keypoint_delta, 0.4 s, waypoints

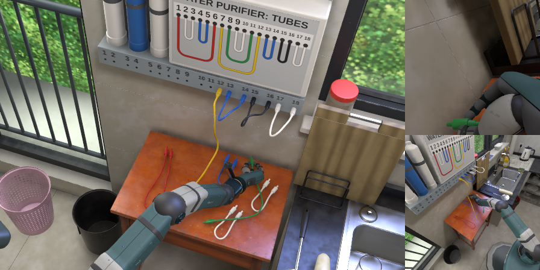R 262 1615 1172, 3 41 91, 100 3 -5, 3, tips 16 33 124, 16 59 125, 7 44 64. Base. Camera 1649, 3 78 63, 100 -4 0

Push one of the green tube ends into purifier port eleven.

R496495491504499500495499501t501511497i502490497m500501499 B500500500
